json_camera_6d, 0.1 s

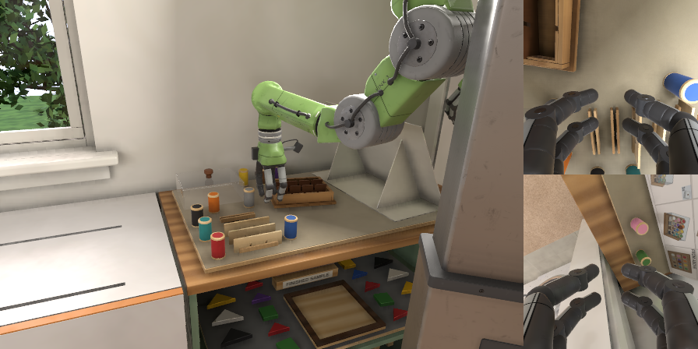R 631 -177 1181, -14 80 58, -99 -14 -4, 24, tips 18 -20 147, 18 20 147, -18 20 147, -18 -20 147. L 24 52 1004, 2 93 36, 30 34 -89, 28, tips 19 22 147, 18 -22 146, -18 -22 147, -18 22 147. Base. Camera 494, 1 -94 -35
{"right": {"position": [0.631, -0.177, 1.181], "rotation": [-0.045, 0.582, -0.812, -0.989, -0.139, -0.044], "gripper": 0.024, "thumb": [0.018, -0.020, 0.147], "index": [0.018, 0.020, 0.147], "middle": [-0.018, 0.020, 0.147], "ring": [-0.018, -0.020, 0.147]}, "left": {"position": [0.024, 0.052, 1.004], "rotation": [0.955, -0.122, 0.270, 0.296, 0.336, -0.894], "gripper": 0.028, "thumb": [0.019, 0.022, 0.147], "index": [0.018, -0.022, 0.146], "middle": [-0.018, -0.022, 0.147], "ring": [-0.018, 0.022, 0.147]}, "base": [0.000, 0.000, 0.000]}

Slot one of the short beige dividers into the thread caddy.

{"right": {"position": [0.630, -0.178, 1.181], "rotation": [-0.046, 0.583, -0.811, -0.989, -0.139, -0.044], "gripper": 0.023, "thumb": [0.018, -0.020, 0.146], "index": [0.018, 0.020, 0.147], "middle": [-0.018, 0.020, 0.147], "ring": [-0.018, -0.020, 0.147]}, "left": {"position": [-0.002, 0.066, 0.966], "rotation": [0.941, -0.119, 0.316, 0.338, 0.327, -0.882], "gripper": 0.028, "thumb": [0.019, 0.022, 0.146], "index": [0.018, -0.022, 0.146], "middle": [-0.018, -0.022, 0.147], "ring": [-0.018, 0.021, 0.146]}, "base": [0.000, 0.000, 0.000]}
